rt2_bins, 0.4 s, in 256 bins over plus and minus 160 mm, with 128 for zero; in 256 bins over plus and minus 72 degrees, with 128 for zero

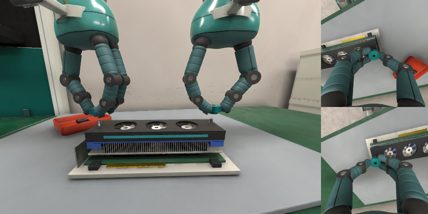R 373 -97 108, 1 -1 -100, 15 99 0, 15, tips 0 -16 145, 12 15 146, -12 17 146. L 374 97 105, 1 -1 -100, 28 96 -1, 15, tips 0 17 145, 12 -15 146, -12 -15 147. Base. Camera 188 -2 140, 98 -2 -20, -2 -100 0

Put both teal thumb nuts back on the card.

0 128 128 127 128 128 129 253 128 128 128 128 128 128 128 128 128 128 128 128 128 128 128 255 128 128 128 128 128 128 128 128 128 128 128 128
